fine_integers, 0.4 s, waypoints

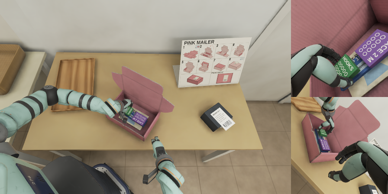R 435 -136 163, 13 16 -98, 63 75 20, 30, tips 12 18 105, 18 61 105, 4 61 105. L 515 127 56, 0 0 -100, -98 -18 0, 45, tips 13 -8 105, 18 -65 105, 3 -65 106. Base. Camera 273 -190 897, 39 31 -87, 67 -74 4
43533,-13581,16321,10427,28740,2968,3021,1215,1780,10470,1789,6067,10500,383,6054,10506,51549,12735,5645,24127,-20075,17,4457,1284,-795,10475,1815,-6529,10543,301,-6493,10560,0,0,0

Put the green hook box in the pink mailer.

43530,-13599,16289,10425,28742,2962,3023,1232,1773,10467,1785,6074,10498,386,6061,10503,51496,12779,3959,24037,-20178,0,2994,1284,-1894,10375,1715,-5929,10443,401,-6093,10460,2,-2,3
